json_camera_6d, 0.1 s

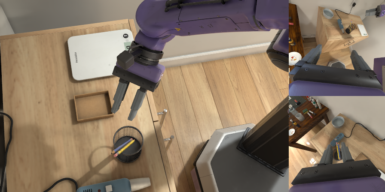R -44 31 729, -34 87 35, -91 -40 12, 30. L 346 361 555, -72 -8 69, 24 -96 13, 94. Camera 952, 7 -42 -90
{"right": {"position": [-0.044, 0.031, 0.729], "rotation": [-0.247, 0.274, -0.929, -0.908, -0.401, 0.123], "gripper": 0.030}, "left": {"position": [0.346, 0.361, 0.555], "rotation": [-0.653, -0.263, -0.710, 0.241, -0.961, 0.134], "gripper": 0.094}}

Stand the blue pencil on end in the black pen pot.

{"right": {"position": [-0.042, 0.021, 0.709], "rotation": [-0.246, 0.273, -0.930, -0.910, -0.396, 0.124], "gripper": 0.030}, "left": {"position": [0.345, 0.361, 0.555], "rotation": [-0.653, -0.263, -0.710, 0.241, -0.961, 0.134], "gripper": 0.094}}
